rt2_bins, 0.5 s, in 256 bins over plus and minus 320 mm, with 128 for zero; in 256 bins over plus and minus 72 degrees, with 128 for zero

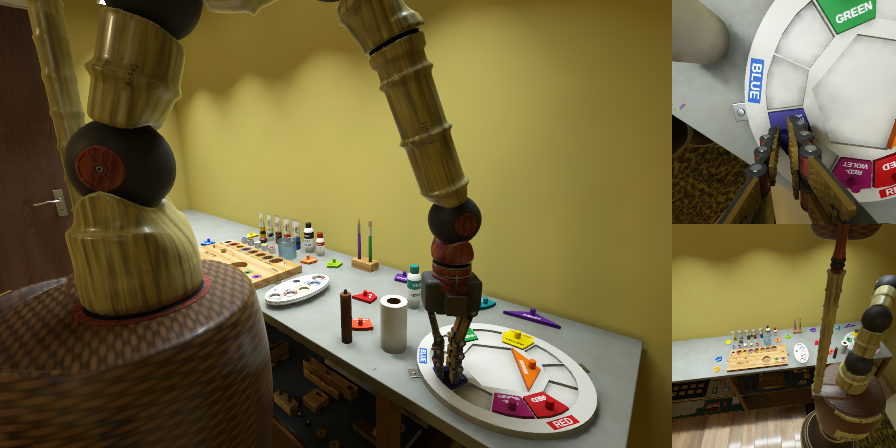R 467 -218 38, 0 -1 -100, 78 -63 0, 9. Base. Camera 18 -541 446, 54 80 -25, 82 -56 -3

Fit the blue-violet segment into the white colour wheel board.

0 128 128 128 128 128 128 209 128 128 128
